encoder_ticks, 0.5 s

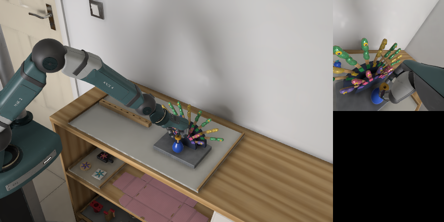R joints -50 35 101 3 23, 446 499 109, -12 22 -97, 85 53 2, 12, tips 16 26 125, 16 63 126, 7 44 71. Torso joints 596. Base. Camera 1027 -407 1075, -45 64 -62, 82 57 0
1481,2448,3197,2087,2307,12,16,26,125,16,63,126,7,44,71,596,0,0,2048

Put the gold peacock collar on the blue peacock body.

1481,2459,3197,2077,2307,0,17,30,124,16,59,124,6,44,71,596,0,0,2048
